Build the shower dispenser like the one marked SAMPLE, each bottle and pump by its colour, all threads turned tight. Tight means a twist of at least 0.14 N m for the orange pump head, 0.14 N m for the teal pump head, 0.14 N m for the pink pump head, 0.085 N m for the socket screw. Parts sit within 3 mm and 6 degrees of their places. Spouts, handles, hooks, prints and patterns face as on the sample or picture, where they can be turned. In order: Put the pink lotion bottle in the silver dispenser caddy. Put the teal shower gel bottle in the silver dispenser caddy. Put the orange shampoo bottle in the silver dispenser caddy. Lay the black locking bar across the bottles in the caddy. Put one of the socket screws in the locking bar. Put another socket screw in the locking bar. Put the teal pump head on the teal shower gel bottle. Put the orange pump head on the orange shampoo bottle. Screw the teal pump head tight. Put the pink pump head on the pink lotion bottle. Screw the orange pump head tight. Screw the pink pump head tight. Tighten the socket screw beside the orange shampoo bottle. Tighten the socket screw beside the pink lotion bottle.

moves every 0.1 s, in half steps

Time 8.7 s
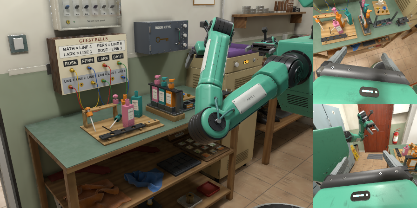C519 R631554611443507418418496557110e705631644 L543558538478573564596505527110e537584441

R503498500 L503498500
R503494500 L503494500
R504486499e500486500 L504484499e500484500
R504472499e500472497 L503470497e500472500
R504458499e499460498 L503458497e500460500
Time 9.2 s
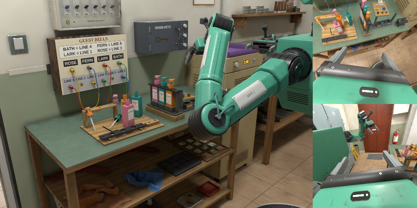C519 R631550611443507418418496557110e704628644 L543553538478573564596505527110e537580441

R503448500e497452505 L503448500e499446498
R503446500e495450507 L503444500e496442498
R503452500e497454503 L503450500e499450498
R503456497e500458500 L504456499e500458500
R503456497e502458499 L504458499e500458500
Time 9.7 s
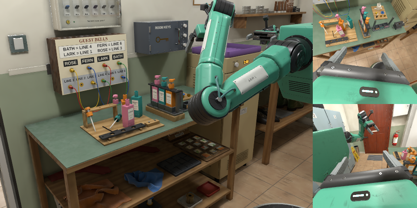C519 R631537611443507418418496557110e704616645 L543541538478573564596505527110e537567441

R504454499e500456500 L504454499e500454500
R503456500e499458498 L503454500e500454500
R503456500e500456500 L503454500e500454500
R503456500e500458500 L502456499e500456500
R504456499e500458500 L503456497e500458500
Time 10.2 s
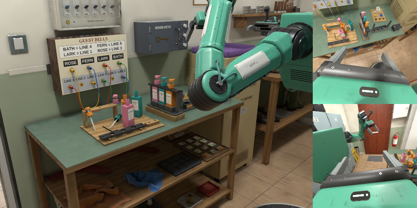C519 R631526611443507418418496557110e704604645 L543529538478573564596505527110e537556441

R504456499e499458498 L504456499e500456500
R504462499e503462495 L504462499e503462500
R503474500e507470489 L504474499e506476501
L504486499
hold
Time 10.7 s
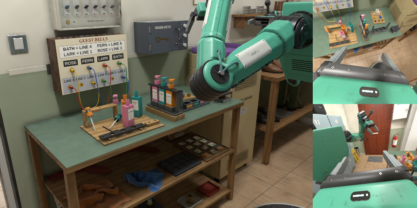C519 R631519611443507418418496557110e705596644 L543523538478573565596505527110e538549441

hold
hold
hold
B500501499
B502507494
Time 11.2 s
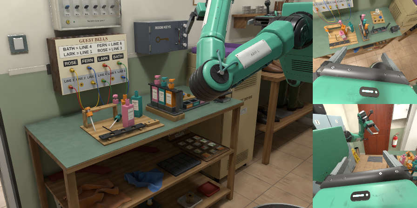C519 R631519611443507418418496557110e705596644 L543523539478573565596505526110e537549441

L502498499 B506518485
B511532473
B515543464
B518552456
B520558451
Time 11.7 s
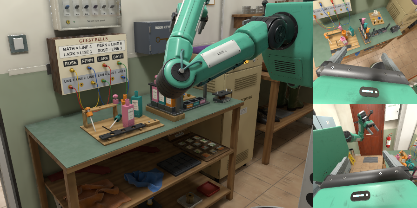C519 R621519609434507425425496566110e699596634 L525523547486573567599505515110e512549449

B522561448
B521559449
B520555452
B517548458
B513539467
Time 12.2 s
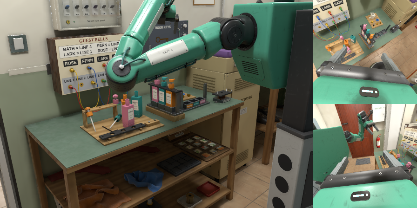C519 R606519607422507438437496578110e688596618 L502523563498573568600505498110e471548470

B509527477
B504514488
hold
hold
hold
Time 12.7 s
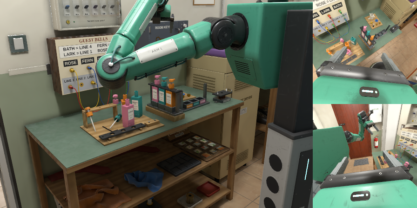C519 R606519607420507440440496580110e686596614 L499522566500573568600506494110e462548475

hold
hold
hold
hold
hold
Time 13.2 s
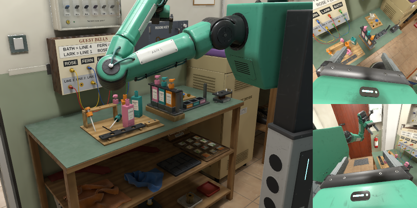C519 R604519607420507440440496580110e685596615 L498523566500573568600505495110e462549475

hold
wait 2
L503500499
L502500504
L504502509498502499500e497492505
L502504515497502498500e495490508
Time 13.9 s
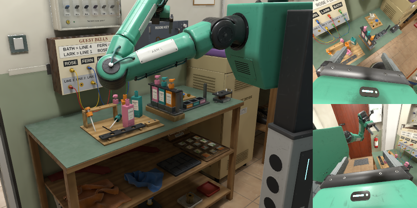C519 R605519607420507440440496580110e685596615 L498523567500574568600505494110e462548476

L502506520495504497500e494488510
L501510524495504497500e494486510
L501514529495504497500e492484509
L497518534493502496500e491482511
L496522536492502495500e491478511
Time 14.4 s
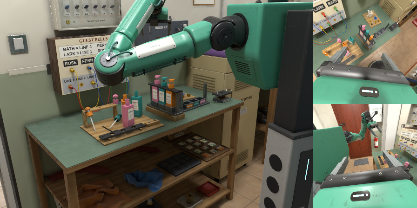C519 R605519607420507440440496580110e685596615 L498527575505577564600501491110e460544478

L495528537492502495500e492480512
L492532538490502496500e492476509
L488538537490500496500e494476510
L484544537488498497500e491470506
L480550535488496497500e493470507
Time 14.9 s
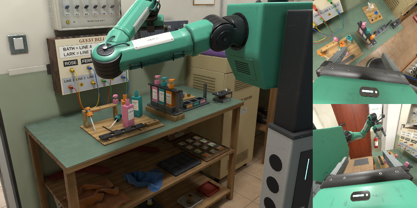C519 R605519607420507440440496580110e685596615 L494537585509583556599496490110e458538481

L476554530487496499500e493470503
L471562524488496500500e497474501
L467564519488494500500e497476501
L461568513486492500500e496478502
L458568506487490501500e498480499
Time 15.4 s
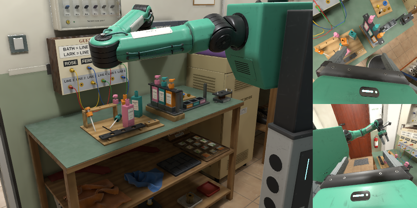C519 R605519607420507440440496580110e685596615 L486554592507589545600494496110e457531481

L456570498487490501500e500480493
L456570491486490503500e499482494
L454566487488490504500e499484497
L456564484489490502500e500490496
L457562478489492502500e502492494
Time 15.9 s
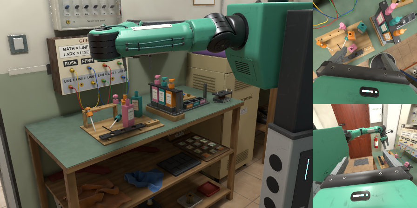C519 R605519607420507440440496580110e685596615 L473572590502594535600496505110e457525479

L460556474491492504500e502492494
L465550473491492504500e500494493
L468542475492492505500e500494493
L473534478493494503500e499496494
L479526482494496501500
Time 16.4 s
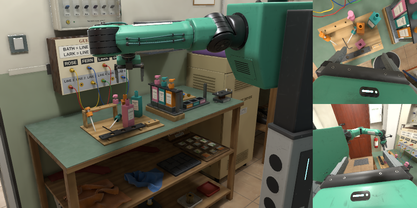C519 R605519607420507440440496580110e685596614 L464586584497596528599499512110e458522476

L486520484
L493512488497498501500
L497504493499498502500
hold
hold
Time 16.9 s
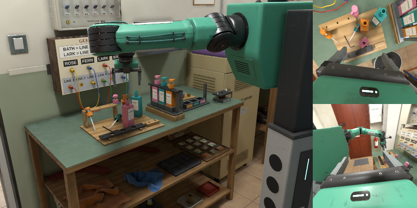C519 R605519607420507440440496580110e685596614 L461589582496597526599500513110e458522475

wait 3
L506494499
hold
L506496499
L504498498
hold
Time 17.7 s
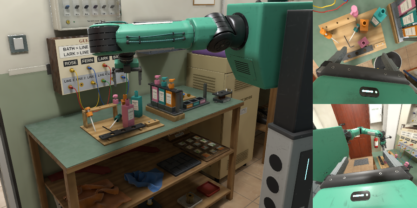C519 R605519607420507440440496580110e685596614 L461589582496597526599500513110e458522475

L503498499500502500460
L502508501500514500460
L498520506500530500460
L495534508500550500467
L494542510500562500500
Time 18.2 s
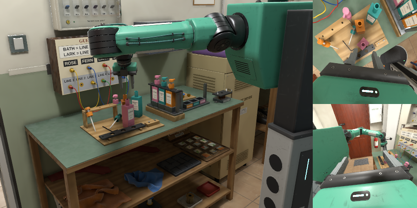C519 R605519607420507440440496580110e685596614 L460594583504597525599500487046e458524476

L495538511502556501500
L497526508502542501500
L501512503501524503500
hold
L504498498500500500500
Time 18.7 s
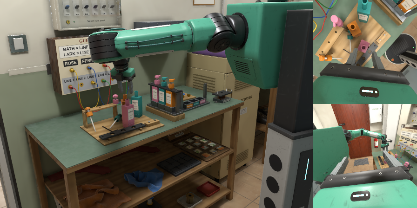C519 R605519607420507440440496580110e685596614 L460599585509597524592501461046e457528480

hold
hold
hold
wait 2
L500510500
L498526503
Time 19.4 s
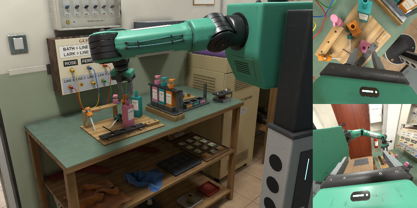C519 R605519607420507440440496580110e685596614 L459601585510597524592500462046e457528480

L498540506
L500544507
L502542508
L505536508
L506530506
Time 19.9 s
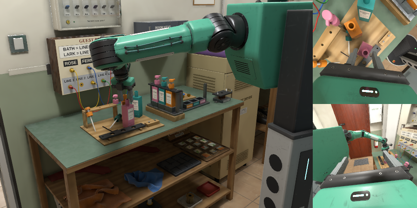C519 R605519607420507440440496580110e685596614 L459612587510597524592500462046e457534483

L505524503
L505514503
hold
hold
L502498497500500500460
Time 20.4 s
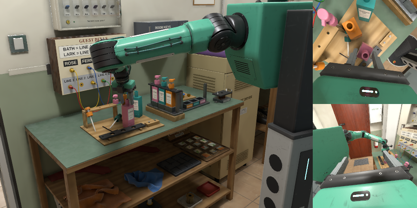C519 R605519607420507440440496580110e685596614 L460615588510597524592500462044e457536484

L502498497500500500460
L501498498500500500467
hold
hold
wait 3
L503478499
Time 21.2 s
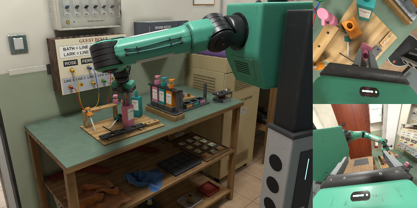C519 R605519607420507440440496580110e685596614 L459615587510597524592500462020e457536484

L504458500
L516434508
L532420520500502500500
L552410538
L566408552500504500500
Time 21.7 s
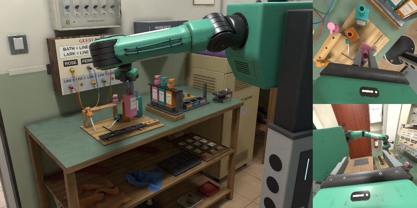C519 R605519607420507440440496580110e685596614 L465599592510597523592500461020e456535486

L575406557
L575406557500504500500
L577406558500504500500e497522590
L578408559500506500500e500520600
L580410561e505514608
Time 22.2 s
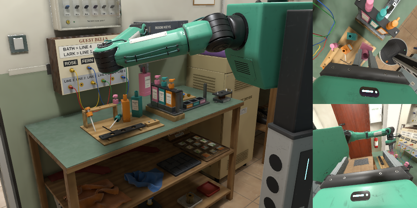C519 R604519607420507440440496580110e685596615 L484575608511597523591500458020e455541507

L582412562501504498500e513512617
L582416564501504498500
L586422567502506501500
L587436568502506501500
L591452570e531470608
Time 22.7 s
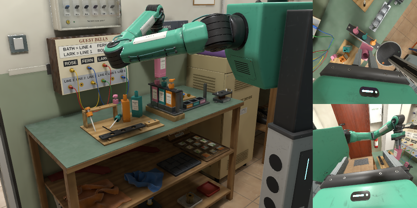C519 R605519607420507440440496580110e685596615 L506555625511597523589500454020e461542538

L591476570501504498500e536472599
L587494568500504500500e540484590
L577518558500504500500e543506577
L568536553501504498500
L568556553501504498500
